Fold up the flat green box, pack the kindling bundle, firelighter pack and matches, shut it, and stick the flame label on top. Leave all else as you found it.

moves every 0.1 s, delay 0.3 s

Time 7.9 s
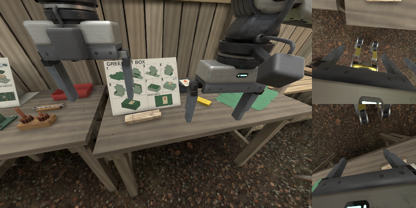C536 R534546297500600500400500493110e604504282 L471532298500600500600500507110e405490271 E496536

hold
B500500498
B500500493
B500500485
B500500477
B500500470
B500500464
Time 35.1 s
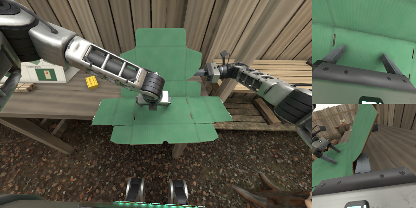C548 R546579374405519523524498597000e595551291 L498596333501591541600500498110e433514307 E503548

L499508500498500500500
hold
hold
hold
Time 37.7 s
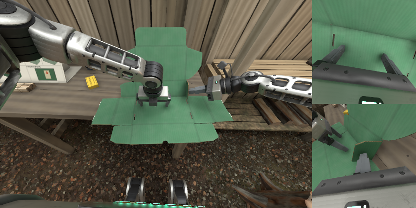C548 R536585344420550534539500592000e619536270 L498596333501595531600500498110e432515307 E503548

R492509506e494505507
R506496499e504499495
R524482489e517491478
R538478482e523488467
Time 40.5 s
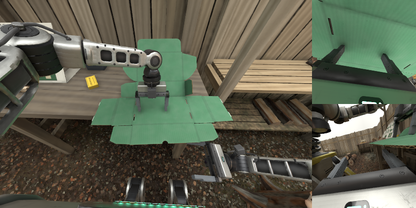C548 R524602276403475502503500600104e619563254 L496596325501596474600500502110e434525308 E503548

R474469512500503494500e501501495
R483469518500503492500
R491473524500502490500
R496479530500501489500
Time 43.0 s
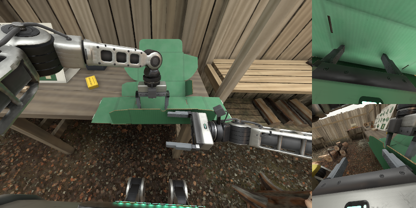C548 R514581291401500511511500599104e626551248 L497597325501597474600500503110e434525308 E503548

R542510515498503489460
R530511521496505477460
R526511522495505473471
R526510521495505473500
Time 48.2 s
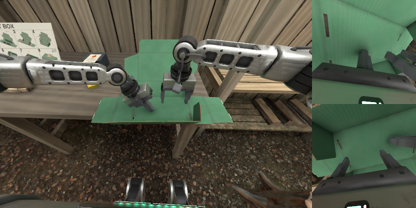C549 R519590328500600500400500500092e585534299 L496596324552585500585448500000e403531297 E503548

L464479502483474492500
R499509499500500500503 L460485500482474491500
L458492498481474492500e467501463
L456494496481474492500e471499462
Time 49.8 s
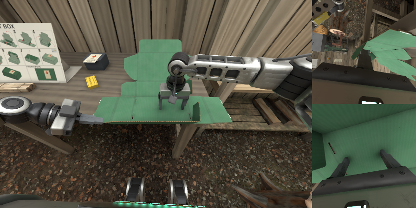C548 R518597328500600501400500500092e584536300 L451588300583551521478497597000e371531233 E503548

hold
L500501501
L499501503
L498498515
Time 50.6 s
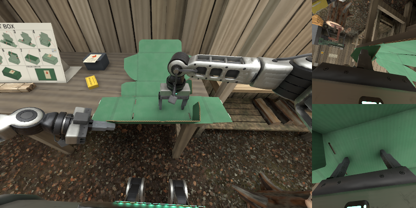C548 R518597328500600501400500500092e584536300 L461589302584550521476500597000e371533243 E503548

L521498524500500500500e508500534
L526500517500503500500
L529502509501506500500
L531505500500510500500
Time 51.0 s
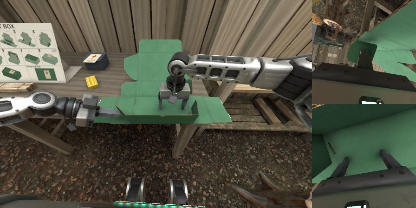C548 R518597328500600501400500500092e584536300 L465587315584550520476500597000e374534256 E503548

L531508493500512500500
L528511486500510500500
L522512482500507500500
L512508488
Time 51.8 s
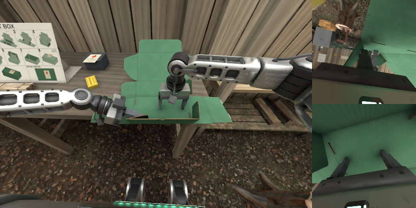C548 R518597328500600501400500500092e584536300 L486591312586550503497500600000e382538274 E503548

L456488520500487500500
L455493520500492500500
L457499523500496500500e494496486
L463502534500493500500
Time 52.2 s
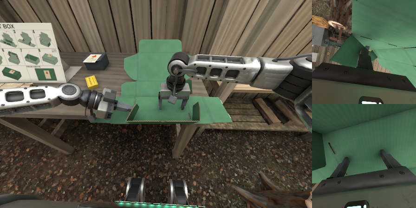C548 R518597328500600501400500500092e584536300 L472586320585550516481500598000e376535262 E503548

L469505545500488500500
L477510550500488500500
L483513551500491500500
L492516551e517519531
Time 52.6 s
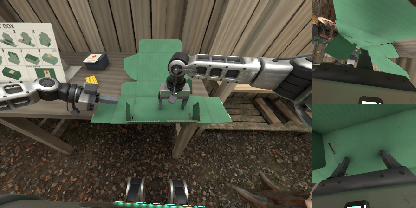C548 R518597328500600501400500500092e584536300 L454585333582550526470500595000e375534260 E503548

L503518548e523527535
L524517531e521525526
L540509511
L530496492500499500500
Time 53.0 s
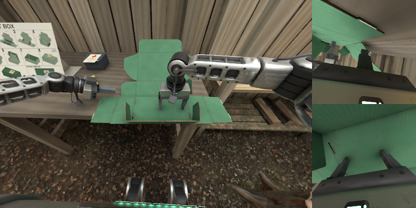C548 R518597328500600501400500500092e584536300 L448591355579550535460500592000e382542274 E503548

L513485480
L510484473
L513485473
L518486477
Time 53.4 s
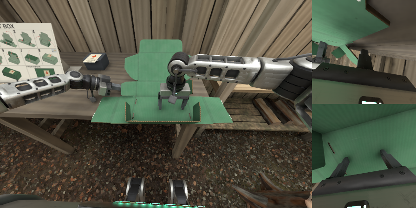C548 R518597328500600501400500500094e584536299 L459591358579550536459500591000e384543275 E503548

L522489482
L526494487
L530499492
L532505498
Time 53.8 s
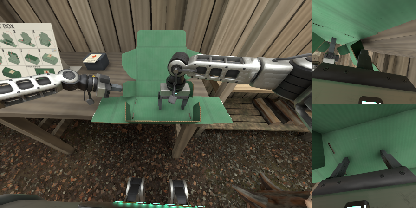C548 R518597328500600501400500500094e584536300 L466585347579550535459500591000e381539272 E503548

L530510504e516498523
L526516509e518502523
L521519511e518508520
L512514508
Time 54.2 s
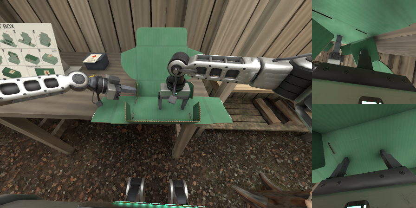C548 R518597328500600501400500500094e584536300 L480585345579550535459500591000e386537279 E503548

L501503502
L482486493
L465475486
L457479482
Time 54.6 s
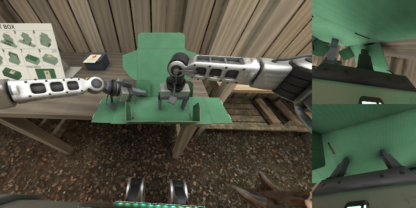C548 R518597328500600501400500500094e584536300 L486591348579550535460500592000e390540285 E503548

L455491479
L457502472
L463507468500502499534
L478496483501506494500
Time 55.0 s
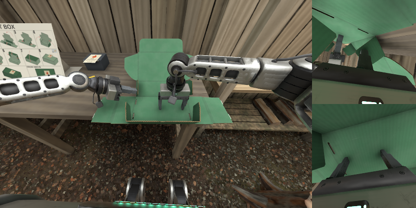C548 R518597328500600501400500500094e584536300 L471583341579550535459500591000e379537268 E503548

L492481501503511489540
L498474509504513486533
L500473512504513484540
L507478519503513483524
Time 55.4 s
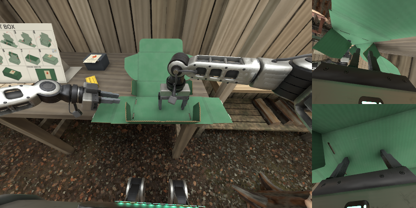C548 R518597328500600501400500500094e584536300 L458581331584544531465501594047e374538257 E503548

L516484527501513483519e522531537
L524491533499513483500e533540543
L530497534498511484500e543539546
L539499525499507489500e541534534
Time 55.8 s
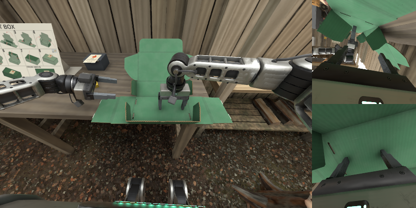C548 R518597328500600501400500500094e584536300 L460570338597521514485502599104e380546268 E503548

L543501513499503495500e532527520
L528501506499501498500
hold
hold
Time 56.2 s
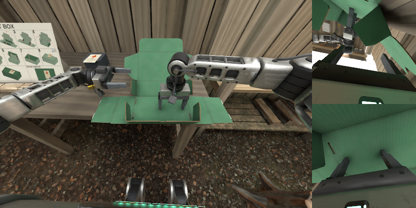C548 R518597328500600501400500500094e584536300 L475568350600501499500505600108e397560283 E503548

hold
hold
hold
hold
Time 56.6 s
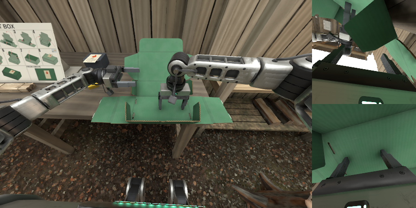C548 R518597328500600501400500500094e584536300 L479568351600500499501505600108e398561284 E503548

L500502502
hold
L500501501
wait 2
L500505498495500500500
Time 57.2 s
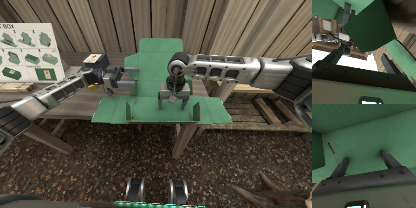C548 R518597328500600501400500500094e584536300 L479568351600500499501505600108e399561284 E503548

L500510495489500500500e500509494
L500512494486500500500e502514493
L501511493488500500500e501512493
L501506489497501500500e497509490
L500500484506500500500e494510486
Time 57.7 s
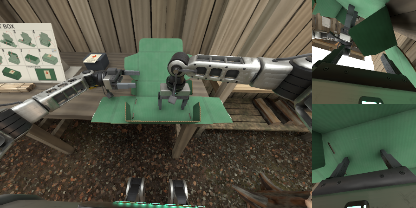C548 R518597328500600501400500500094e584536300 L479572348600500499501521598108e399565282 E503548

L499498482509500500500e493510483
L499498481507500500500e493510483
L500499481505500500500e494510483
L500500481e494509484
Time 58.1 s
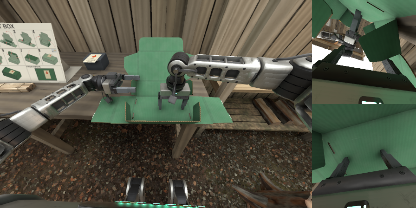C548 R518597328500600501400500500094e584536300 L480572342600500499501515599108e396569276 E503548

L499501482
L499502482
L499503481
L500504482498501500500
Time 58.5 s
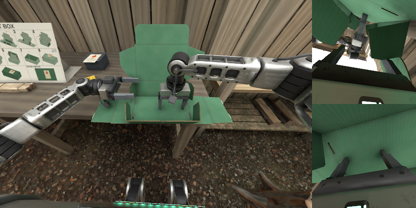C548 R518597328500600501400500500094e584536300 L479571333600500499501510599108e393572269 E503548

L500504490500500500500
L500505499504500500496
L500505503
L500505504502500500486
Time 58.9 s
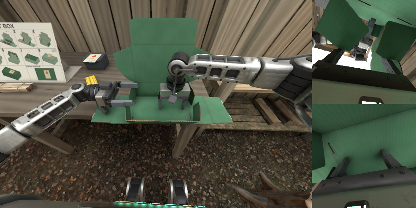C548 R518597328500600501400500500094e584536300 L479572326600500499501510599108e390572264 E503548

L500507504502500500500
L500507504503500500484
L500509505504500501500
L500507504504500501485
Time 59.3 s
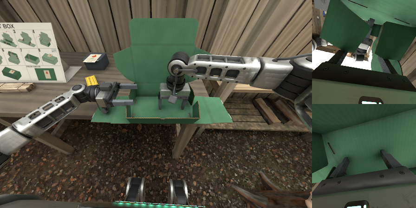C548 R518597328500600501400500500094e584536300 L479573327600499499501505600089e391573264 E503548

L500507503
L500504502501501500500
L500504501
hold
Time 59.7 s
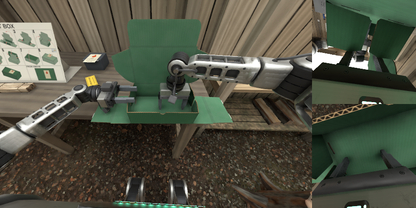C548 R518597328500600501400500500094e584536300 L479574329600500499501500600057e392574265 E503548

hold
R504485498499502504482
R508461496499504508463e522481491
R510444496500505510500
R511445496499505510476
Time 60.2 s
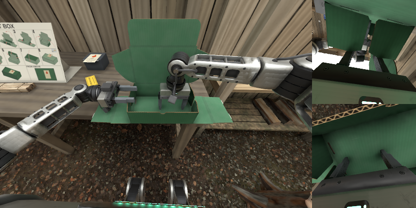C549 R519594327498600500400498501093e586535299 L479574328600500498502499600057e392574265 E503548

R519460494498511512500
R529476491497519513485
R537489490496524514500
R541498489495526514486
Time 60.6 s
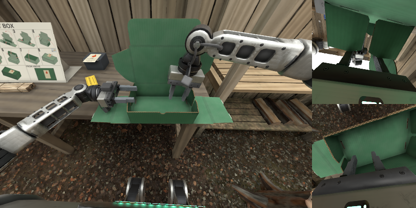C549 R525572325482598500402482512039e599527292 L479574328600500498502499600057e392574265 E503548

R543501489495528514500
R543502490495528515491
R541505489494527516500
R538509488493526516500
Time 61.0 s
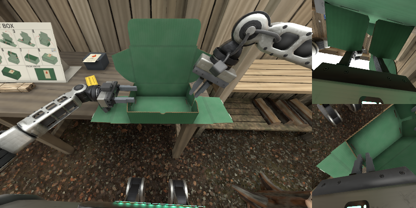C549 R540569321464593504417466545009e618531272 L479574328600500498502499600057e392574265 E503548

R534514488492524517500
R531518488491523519500
R530519488491523520500
R530519489491523519500
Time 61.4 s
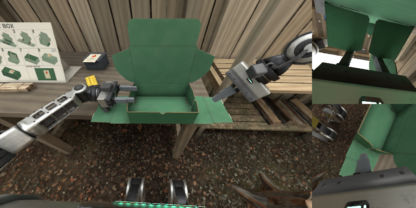C548 R558572316446583515453456576000e629533246 L479574329600500498502499600057e392574265 E503548

R530519489491523519500
R531519489491523520500
R532519489491523520500
R530520489492522518500
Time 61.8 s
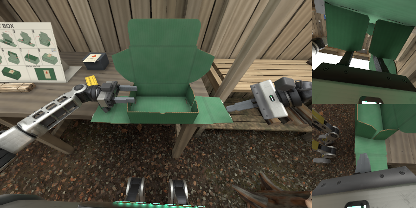C548 R573582310429564529503462592000e631529227 L479574328600500498502499600057e392574265 E503548

R523526491495513511500
R515533495
R500534503
R486530510500500500500
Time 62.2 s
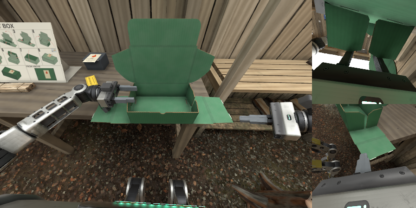C548 R585590306426551544537476590000e630527219 L479574329600500498502499600057e392574265 E503548

R475519516
R470504518500500499500
R480485513504496496500
R493470507509492494500
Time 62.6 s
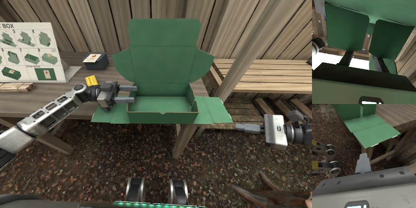C548 R581604309425550544538477590000e631532228 L479574328600500498502499600057e392574265 E503548

R495466504511486491500
R494468504512482489500
R493471504513480488500
R492473504513480488500
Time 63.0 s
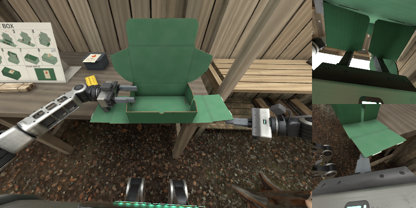C548 R576595313425551542529467590000e631531228 L479574329600500499501499600057e392574265 E503548

R491476505512480488500
R489479505512480489500
R488481504512480490500
R487482504512479490500
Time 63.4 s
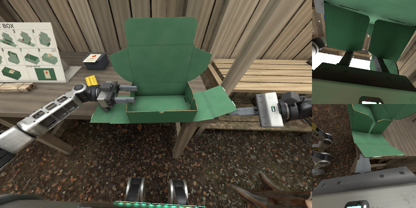C548 R573582314424559529490446584000e631531231 L479574329600500499501499600057e392574265 E503548

R487482504512479489500e498498520 Le501500500
R488484504511481490500
R492490503507489494500
hold
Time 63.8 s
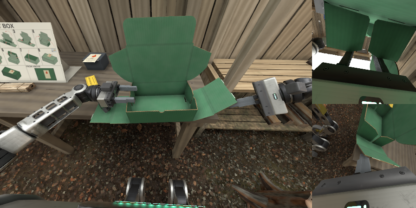C548 R568574316427566518460437567000e630532239 L479574329600500499501499600058e392574265 E503548

hold
R500500500500500501500
hold
hold
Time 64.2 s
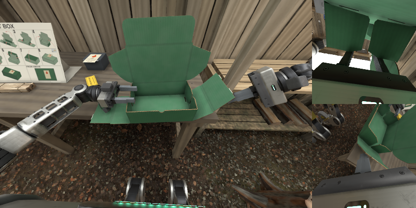C548 R565571317430570514446436555000e630532242 L479575329600500499501499600057e392574265 E503548

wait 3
R499500500
hold
hold
R491496501504492497500
R482492501509484494510
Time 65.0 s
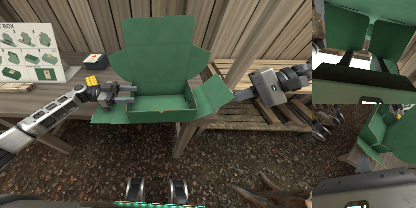C548 R565571316429569514447435555000e630532242 L479575329600500499501499600057e392574265 E503548

R479491502511481494507
R480491502511481494500
R480492502511481494500
R479492502510482494508
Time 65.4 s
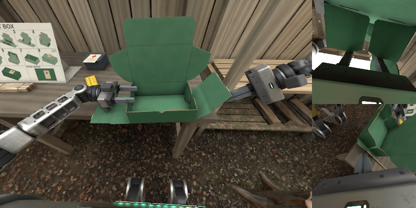C548 R559568317432573508434434536006e629531248 L479575329600500498502499600057e392574265 E503548

R477494502508485494500
R475496503506489494517e490493524 Le500500500
R472500503503495494500
R471504502500499493516
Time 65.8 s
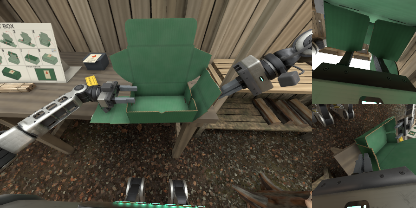C548 R551565317437578502423437509012e625531258 L479575329600500498502499600057e392574265 E503548

R477512500495499488500
R484518498491499483529
R490521497489499481500
R493521497488498481516
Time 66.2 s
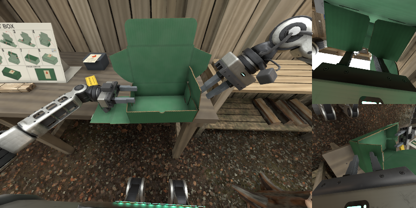C548 R539566318446584499416446501036e619528270 L479575329600500498502499600057e392574265 E503548

R495523497488497481500
R496525497488496481494e467495530
R500529497488495481500
R504530498489495482478
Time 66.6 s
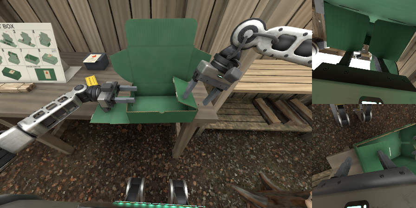C549 R535576317476595481403476505080e607526285 L479575329600500498502499600058e392574265 E503548

R506526499492494481500
R507519500495493481500
R504511500498496488500
hold
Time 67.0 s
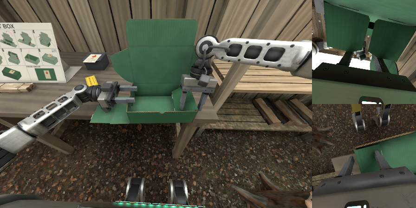C548 R536587316505594466400505499052e593526295 L479575329600500498502499600058e392574265 E503548

hold
hold
R503501503500498499488
R505502506500497499472
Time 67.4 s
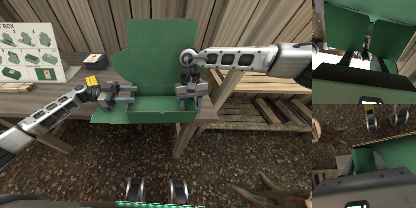C548 R537590316516592464401516495052e588527298 L479575329600500498502499600058e392574265 E503548

R505501505500498500500
R505501502500499499490
R504502501500500498490
R503502500500500498490
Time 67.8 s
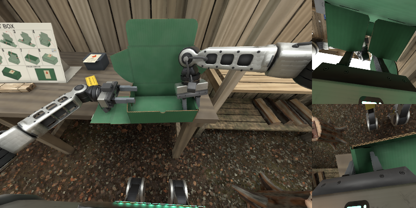C548 R538590317517592465401515493031e588527298 L479575329600500498502499600058e392574265 E503548

R502502500501499498490
R501502500501499497490
R501502500501500497490
R500502500501500497490
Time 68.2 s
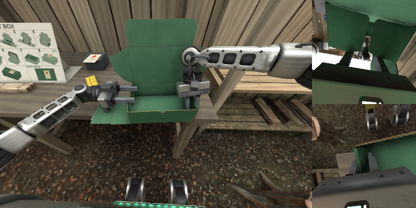C548 R539590317515592464401514493022e589527297 L479575329600500498502499600058e392574265 E503548

R499502500500499497492
R499502500500499498492
R499502500500499498492
R499502500500499498507
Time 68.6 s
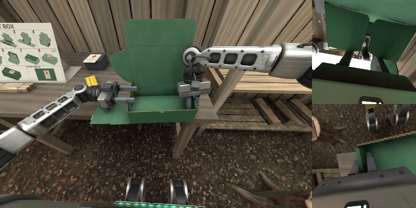C548 R539590318516592465401514493016e589527297 L479575329600500498502499600058e392574265 E503548

R499503499500500500500
R498505499500501503500
R498510499500501504500
R498515499
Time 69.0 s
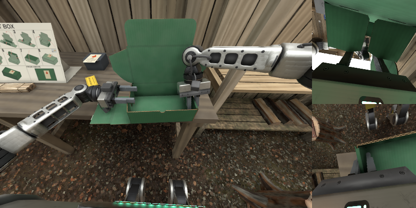C548 R539590318514592465401513494016e590527297 L479575329600500498502499600058e392574265 E503548

R499516500
R499517500
R499520499
R499522497
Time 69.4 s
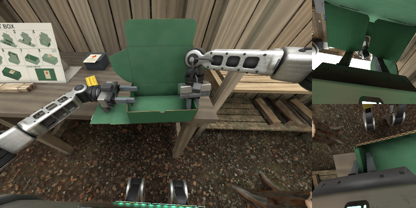C548 R539593318510593466401509495015e592529296 L479575329600500498502499600058e392574265 E503548

hold
hold
R500519494
hold
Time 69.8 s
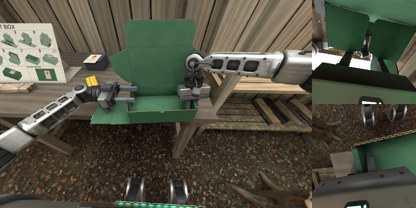C548 R539595320509596472400508495016e593530296 L479575329600500499501499600058e392574266 E503548

hold
R498507497490501503510
R497497499490501507492
R499495500491501504475
hold
